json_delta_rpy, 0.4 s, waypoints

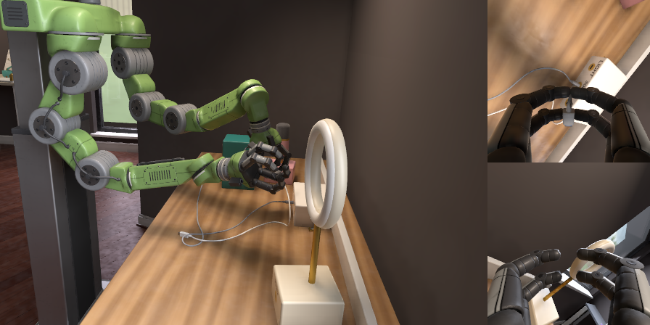R 632 -341 1003, 84 -48 24, -45 -38 81, 21, tips 18 -18 130, 18 19 131, -18 18 130, -18 -18 131. L 611 -62 893, 30 12 -95, 80 51 31, 0, tips 18 8 130, 18 -4 131, -18 -13 130, -18 14 130. Base. Camera 601 -1226 1292, -7 95 -30, 100 8 4

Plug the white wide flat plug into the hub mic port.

{"right": {"position": {"x": -0.3, "y": 0.2, "z": 0.2}, "rotation": {"roll": -0.1, "pitch": 0.0, "yaw": 0.0}, "thumb": {"thumb_x": -0.1, "thumb_y": -0.5, "thumb_z": -0.1}, "index": {"index_x": 0.0, "index_y": -0.5, "index_z": 0.2}, "middle": {"middle_x": 0.0, "middle_y": 0.1, "middle_z": -0.1}, "ring": {"ring_x": 0.0, "ring_y": -0.8, "ring_z": -0.1}}, "left": {"position": {"x": -0.3, "y": 0.1, "z": 0.3}, "thumb": {"thumb_x": 0.1, "thumb_y": -8.6, "thumb_z": -5.0}, "index": {"index_x": 0.0, "index_y": 14.9, "index_z": -10.2}, "middle": {"middle_x": 0.0, "middle_y": 14.0, "middle_z": -8.0}, "ring": {"ring_x": 0.0, "ring_y": -12.5, "ring_z": -6.4}}, "base": {"forward": 10.8, "left": -3.5, "turn_left": -0.1}}
